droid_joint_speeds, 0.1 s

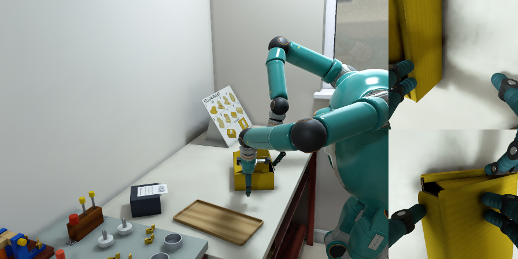R joints 133 30 -119 117 83 -37 111, 388 35 112, 25 17 -95, 96 6 27, 65, tips 0 -40 140, 12 40 141, -12 44 141. L joints 83 67 -82 108 96 -51 -30, 457 136 68, 6 -40 -91, -8 91 -40, 92, tips 0 56 145, 12 -55 147, -12 -53 146. Torso joints 468. Base. Camera 393 1382 693, 20 -93 -30, -98 -18 -7

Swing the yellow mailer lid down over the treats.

[-0.51, 0.17, 0.37, -0.61, 1.59, -0.40, -1.84, 0.61, 0.000, 0.000, 0.000, 0.000, 0.000, 0.000, 0.000, -0.016, -0.004, 0.00, 0.00, 0.00, 0.00, 0.00, 0.00, 0.00, 0.39, 0.000, 0.000, 0.000, 0.000, 0.000, 0.000, 0.000, 0.000, 0.000, 0.000, 0.000, 0.000, 0.00]
